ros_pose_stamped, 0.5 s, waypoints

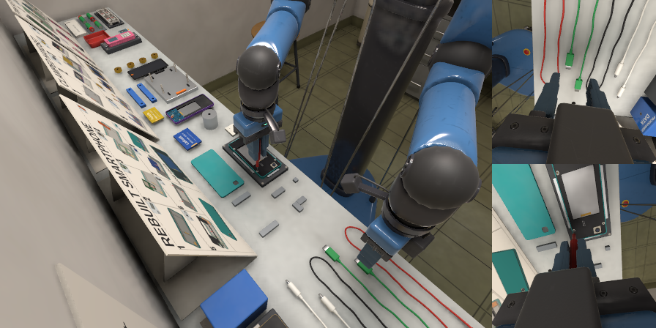R 403 12 97, 0 0 -100, -100 9 0, 13. L 395 332 103, 0 0 -100, 100 -1 0, 43. Base. Camera 693 349 605, -38 -50 -78, -78 63 -2
right_pose: {position: {x: 0.4032, y: 0.0116, z: 0.0972}, orientation: {x: 0.676, y: -0.737, z: 0.001, w: 0.000}}
right_gripper: {position: 0.0129}
left_pose: {position: {x: 0.3953, y: 0.3320, z: 0.1026}, orientation: {x: 0.710, y: 0.704, z: -0.001, w: 0.001}}
left_gripper: {position: 0.0432}
base: {forward: 0.0000, left: 0.0000, turn_left: 0.000}

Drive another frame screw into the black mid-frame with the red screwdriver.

right_pose: {position: {x: 0.4037, y: 0.0123, z: 0.1043}, orientation: {x: 0.408, y: -0.913, z: -0.001, w: -0.001}}
right_gripper: {position: 0.0001}
left_pose: {position: {x: 0.3957, y: 0.3322, z: 0.1023}, orientation: {x: 0.710, y: 0.704, z: -0.001, w: 0.001}}
base: {forward: 0.0000, left: 0.0001, turn_left: 0.000}
